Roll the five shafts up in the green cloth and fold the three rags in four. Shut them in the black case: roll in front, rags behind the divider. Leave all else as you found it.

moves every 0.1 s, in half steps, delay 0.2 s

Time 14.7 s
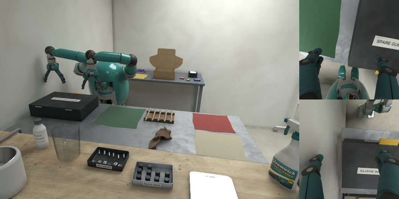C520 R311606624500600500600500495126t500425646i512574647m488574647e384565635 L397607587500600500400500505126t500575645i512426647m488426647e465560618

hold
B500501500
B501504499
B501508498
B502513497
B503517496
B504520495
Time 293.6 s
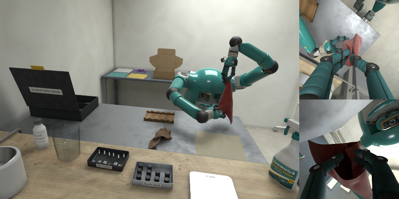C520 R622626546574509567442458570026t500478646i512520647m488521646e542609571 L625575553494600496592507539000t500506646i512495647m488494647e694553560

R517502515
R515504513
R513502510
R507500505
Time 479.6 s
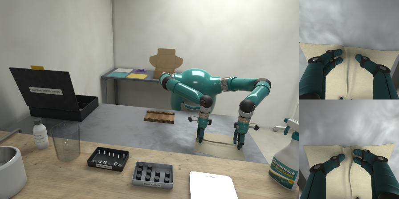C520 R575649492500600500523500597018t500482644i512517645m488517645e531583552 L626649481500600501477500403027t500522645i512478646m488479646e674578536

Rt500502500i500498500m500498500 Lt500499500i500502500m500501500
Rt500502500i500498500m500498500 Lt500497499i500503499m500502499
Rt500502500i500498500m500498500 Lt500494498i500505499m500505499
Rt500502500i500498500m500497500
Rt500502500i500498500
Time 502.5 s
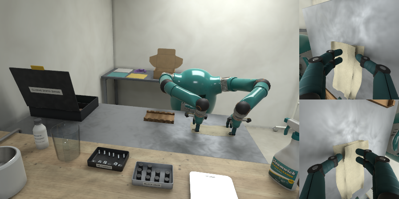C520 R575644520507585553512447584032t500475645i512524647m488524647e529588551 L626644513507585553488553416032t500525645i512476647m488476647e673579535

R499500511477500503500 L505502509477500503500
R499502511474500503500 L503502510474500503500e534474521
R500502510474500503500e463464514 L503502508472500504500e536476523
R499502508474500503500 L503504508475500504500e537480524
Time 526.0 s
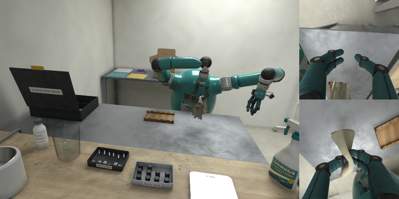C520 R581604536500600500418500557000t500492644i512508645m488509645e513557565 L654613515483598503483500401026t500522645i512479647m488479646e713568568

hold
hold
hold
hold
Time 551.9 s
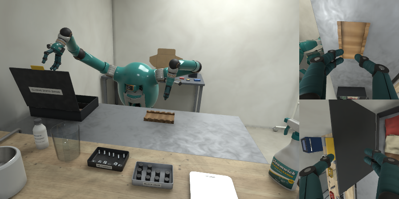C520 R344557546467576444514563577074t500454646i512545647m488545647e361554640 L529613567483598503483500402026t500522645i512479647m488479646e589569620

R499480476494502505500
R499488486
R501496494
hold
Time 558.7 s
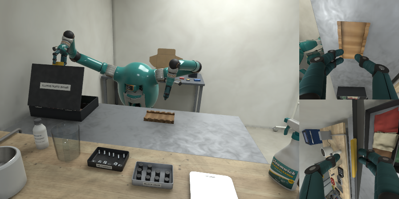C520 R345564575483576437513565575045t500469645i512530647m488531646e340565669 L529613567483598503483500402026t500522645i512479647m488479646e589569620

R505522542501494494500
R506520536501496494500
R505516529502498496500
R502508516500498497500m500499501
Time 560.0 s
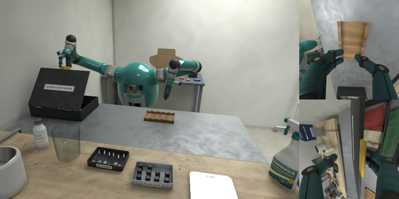C520 R348574590493578437513563577064t500461645i512542647m488542646e336573684 L529613567483598503483500402026t500522645i512479647m488479646e589569620

R504530535503496495500t500499500m500499500
R505532532503496495500i500498500m500497500
R503534530503496495500i500497500m500496500
R504534528503496495500i500496500m500495500
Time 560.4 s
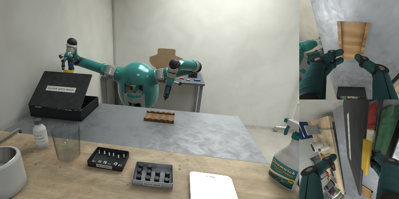C520 R349580598497579439513561578068t500460645i512544646m488545646e335577693 L529613567483598503483500402026t500522645i512479647m488479646e589569620

R504534528503498495500i500495500m500495500
R504536528503498495500m500495500
R503538526502496496500i500496500m500495500
R503538523502496496500m500495500e502522529
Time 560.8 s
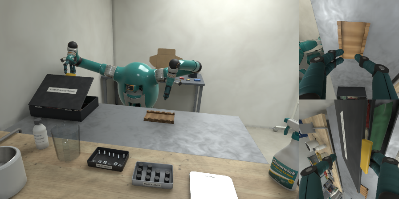C520 R350588604501580440514559579065t500459645i512541647m488542646e335581700 L529613567483598503483500402026t500522645i512479647m488479646e589569620

R503538523503498495500i500497500e501526527
R503538520503498495500m500496500
R503538520502496496500
R502536519502498496500
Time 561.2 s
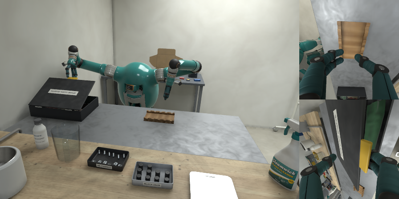C520 R351597609505581442514557581063t500459645i512539647m488539647e336586707 L529613567483598503483500402026t500522645i512479647m488479646e589568620

R502534516503498498500
R501534512503498498500i500501500
R501536512
R500536510503500498500
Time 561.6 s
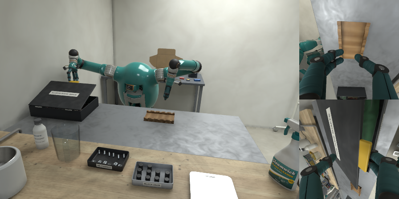C520 R352605612508582443514556582062t500459645i512538647m488538647e337589712 L529613567483598503483500402026t500522645i512479647m488479646e589568620

R500534510i500501500m500499500e504516515
R502534509
R501532507502498499500
R501530507m500499500
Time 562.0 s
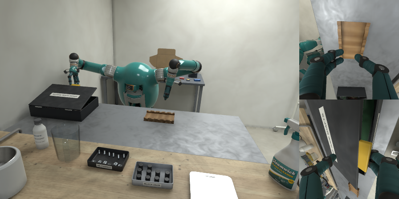C520 R352612614509582444515555582063t500459645i512539647m488539647e338591715 L529613567483598503483500402026t500522645i512479647m488479646e589568620

R501530507503500498500
R501526507
R501518504
R501510504
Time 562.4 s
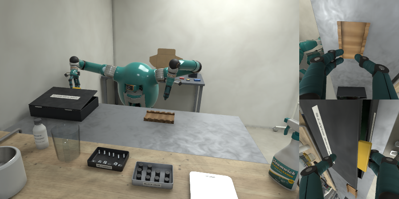C520 R352619616510583445515554583063t500459645i512539647m488539647e339592719 L529613567483598503483500402026t500522645i512479647m488479646e589568620

Rm500500499
hold
hold
R500504500m500499500
R501510502
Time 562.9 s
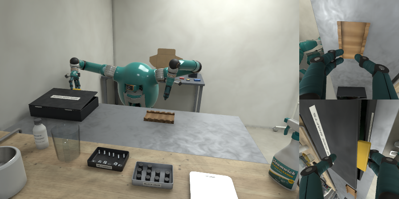C520 R352620616510583445515553583063t500459645i512539647m488540646e340593720 L529613567483598503483500402026t500522645i512479647m488479646e589568620

R500514503502498499500
R501514504m500498500
R501516504
R501516504502500499500m500498500e501508502
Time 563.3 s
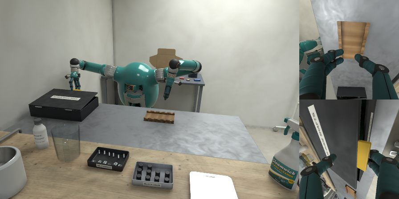C520 R352623616511583445514553584064t500459645i512539647m488540646e340593721 L529613567483598503483500402026t500522645i512479647m488479646e589568620

R500516503
R500516503m500497500
R500516503
R501516502503500500500
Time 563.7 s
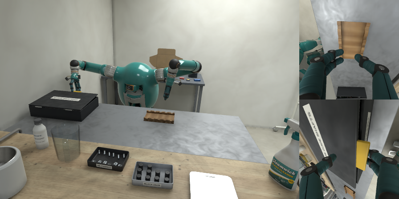C520 R352626617512583446515553584063t500459645i512539647m488540646e341594721 L529613567483598503483500402026t500522645i512479647m488479646e589569620

R500516500
R500518500
R498516501m500499500
R500512500m500501500
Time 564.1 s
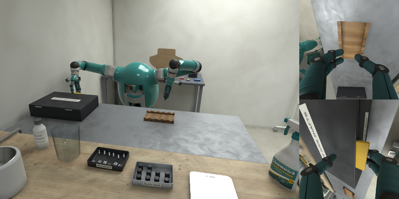C520 R352630617511584447514552584063t500459645i512539647m488538647e341594722 L529613567483598503483500402026t500522645i512479647m488479646e589569620

R500508500
hold
Rm500501500
hold
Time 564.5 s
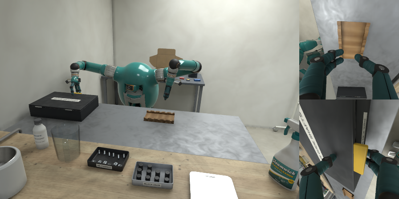C520 R352632617511584447515552584063t500459645i512539647m488538646e341594722 L529613567483598503483500402026t500522645i512479647m488479646e589569620

hold
Rt500492500i500508500m500509500 Lt500509500i500492500m500492500
R501500502t500483500i500517500m500517500 Lt500517500i500483500m500483500
Rt500476500i500523500m500523500 Lt500524500i500476500m500476500
Rt500474500i500526500m500526500 Lt500526500i500473500m500473500
Rt500481500i500516500m500516500 Lt500526500i500472500m500472500
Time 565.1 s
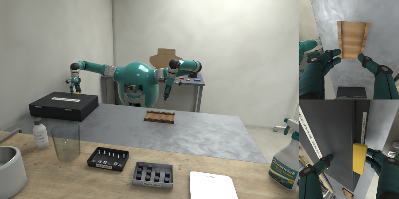C520 R353632618511584447514552584093t500444646i512554647m488554647e341594723 L529613567483598503483500402056t500538646i512464647m488464647e589569620

Ri500511499m500511499 Lt500527500i500477500m500473500
Lt500519500i500482500m500480500
Li500487499m500488499
Lt500506499
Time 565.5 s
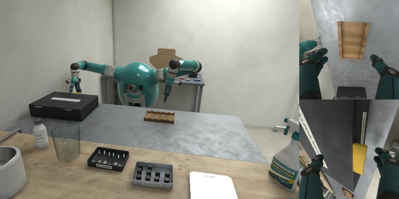C520 R353632618511584447515552584126t500425646i512573647m488573646e341594723 L529613567483598503483500402121t500570646i512433648m488431647e589569620

hold
Lt500502500
hold
Lt500499500
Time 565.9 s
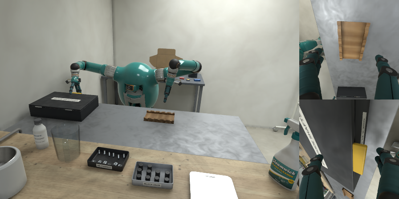C520 R353632618511584447515552584126t500425646i512574646m488574646e341594723 L529613567483598503483500402126t500576645i512426647m488426647e589569620

hold
R500500503
hold
R501500504
hold
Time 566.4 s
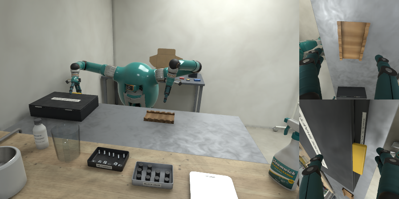C520 R352632618511584447515552584126t500425646i512574646m488574646e341594723 L529613567483598503483500402126t500575645i512426647m488426647e589569620

R500500503
R500500503
R501500504
hold
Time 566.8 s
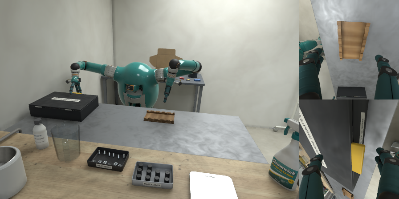C520 R353632619511584447515552584126t500425646i512574646m488574646e342594724 L529613567483598503483500402126t500575645i512426647m488426647e589569620

R500500503
hold
R501500502
R501500502
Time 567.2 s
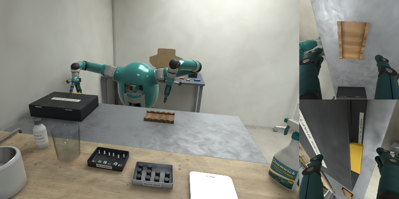C520 R353632619511584447515552584126t500425646i512574646m488574646e342594724 L529613567483598503483500402126t500575645i512426647m488426647e589569620

R500498503
R500492503e500508503
R502482503e499508498
R502474503
R504464502
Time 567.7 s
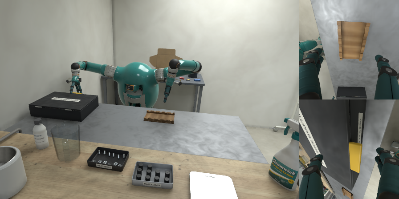C520 R353632620511584447515552584126t500425646i512574646m488574646e342595725 L529613567483598503483500402126t500575645i512426647m488426647e589568620

R507454499
R512450499502500499500
R513448497504500499500e487488474
R518448496506500501500e484486464
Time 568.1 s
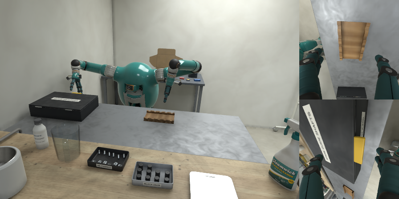C520 R354623620511584447515552584126t500425646i512574646m488574646e341594722 L529613567483598503483500402126t500575645i512426647m488426647e589568620

R521448494508502501500
R524448492508502501500
R525448490511502501500
R527448492511500501500
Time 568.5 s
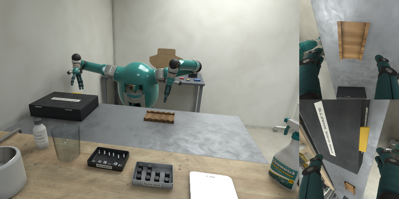C520 R358611619511587451515547587126t500425646i512574646m488574646e338589714 L529613567483598503483500402126t500575645i512426647m488426647e589568620

R527452492511500501500
R525454490511502501500
R524458492511502501500
R521464494508500501500
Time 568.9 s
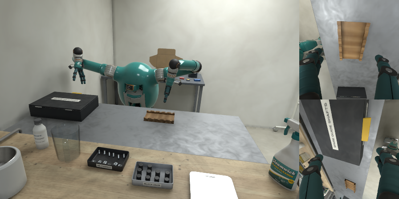C520 R363601618509590458515540590126t500425646i512574646m488574646e335582703 L529613567483598503483500402126t500575645i512426647m488426647e589568620

R518468494506500501500
R512478496504502502500
R506490498
hold
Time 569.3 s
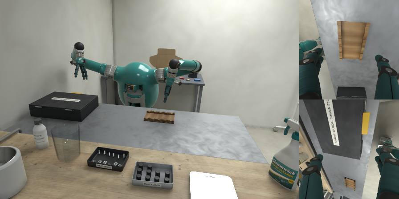C520 R368593616508593463516535592126t500425646i512574646m488574646e335577695 L529613567483598503483500402126t500575645i512426647m488426647e589568620

hold
hold
R500500500
hold
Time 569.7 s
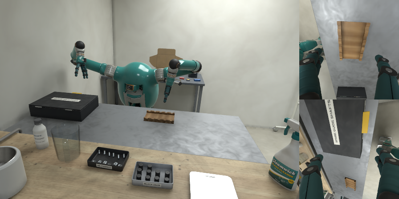C520 R368592616507593464516535592126t500425646i512574646m488574646e335577694 L529613567483598503483500402126t500575645i512426647m488426647e589568620

hold
hold
hold
hold
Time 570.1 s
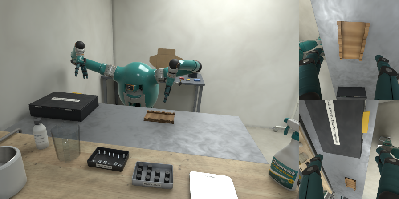C520 R368592616508593464516535592126t500425646i512574646m488574646e335577694 L529613567483598503483500402126t500575645i512426647m488426647e589568620

hold
hold
hold
hold
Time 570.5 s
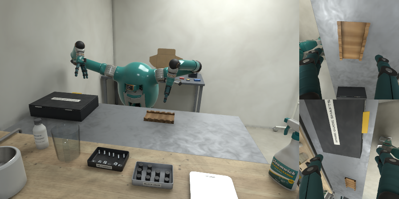C520 R368592616508593464516535592126t500425646i512574646m488574646e335577694 L529613567483598503483500402126t500575645i512426647m488426647e589568620

done
